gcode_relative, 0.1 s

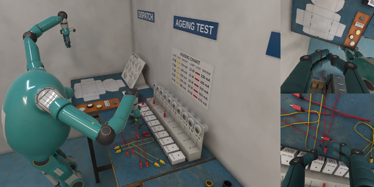R 462 -334 90, 12 2 -99, -15 99 0, 24, tips 0 -21 145, 12 20 146, -12 20 146. L 330 511 466, 0 0 -100, 0 -100 0, 0, tips 0 6 145, 12 -3 146, -12 -3 146. Base. Camera -40 -1202 824, 47 76 -45, 84 -54 -3

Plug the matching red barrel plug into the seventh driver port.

T1 G91 G1 X-1.8 Y-0.2 Z-4.8 A-0.4 B1.2 C2.4 S23.8
T2 G91 G1 X0.0 Y0.0 Z0.0 A0.0 B0.0 C0.0 S0.5
